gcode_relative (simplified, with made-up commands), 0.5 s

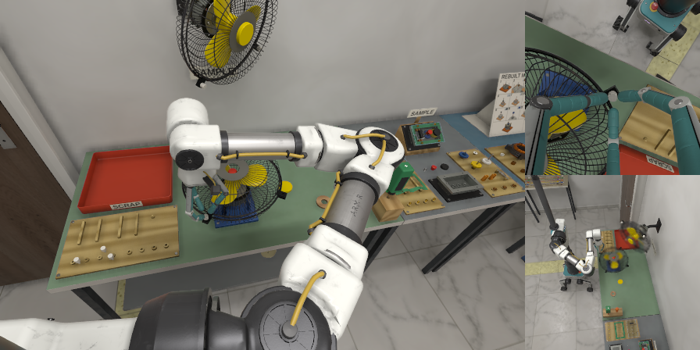R 413 -74 993, 3 -1 -100, -6 100 -1, 16, tips 0 -14 198, 14 7 199, -11 8 199. Base. Camera -39 -154 1601, 69 -10 -72, -9 -99 6

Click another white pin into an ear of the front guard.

G91 G1 X0.1 Y1.3 Z1.1 A0.0 B0.0 C0.0 S22.0
M100 (thumb) 0.0 -2.9 0.6
M100 (index) 1.7 2.0 0.1
M100 (middle) -2.6 0.3 0.9
